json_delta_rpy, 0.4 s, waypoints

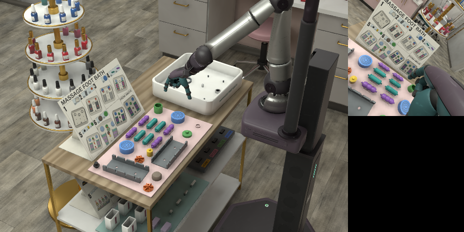R 433 173 276, 0 -1 -100, 100 1 0, 70, tips 15 -11 123, 15 104 124, 6 43 75, -10 40 66, -21 39 60. Base. Camera -449 1700 1474, 41 -69 -60, -86 -51 0

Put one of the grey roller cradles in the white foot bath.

{"arm": {"position": {"x": -16.6, "y": 92.6, "z": -16.9}, "rotation": {"roll": 0.3, "pitch": -0.2, "yaw": -0.1}, "grip": 0.74, "thumb": {"thumb_x": -0.1, "thumb_y": -0.7, "thumb_z": 0.1}, "middle": {"middle_x": 0.0, "middle_y": 0.0, "middle_z": -0.1}, "ring": {"ring_x": -0.1, "ring_y": 0.0, "ring_z": 0.0}, "little": {"little_x": 0.2, "little_y": 0.0, "little_z": 0.0}}, "base": {"forward": -0.2, "left": 0.2, "turn_left": 0.0}}
